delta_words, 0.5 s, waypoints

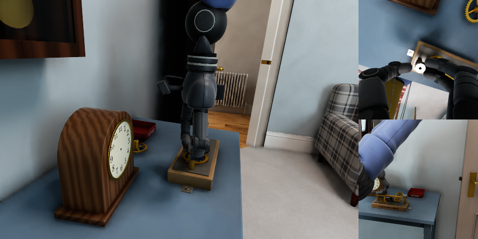R 46 216 431, 0 100 0, -6 0 100, 25, tips 0 -25 159, 15 23 160, -15 23 160. Base. Camera 299, 2 32 95, 100 -7 0

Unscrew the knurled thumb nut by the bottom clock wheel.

R left 1 away 2 cw 56 close 1t500501500i500500501m500500500
